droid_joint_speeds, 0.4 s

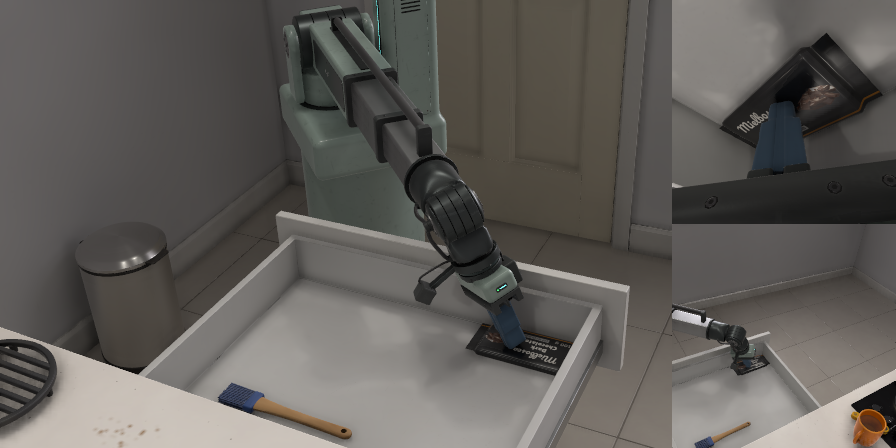R joints -88 90 153 140 19 -80 -102, 6 832 29, -32 19 -93, 10 -97 -23, 0. Camera 463 1825 869, -18 -85 -50, -96 26 -9

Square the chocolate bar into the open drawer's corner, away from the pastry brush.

[0.00, 0.04, -0.001, 0.000, 0.00, -0.04, 0.01, 1.00]
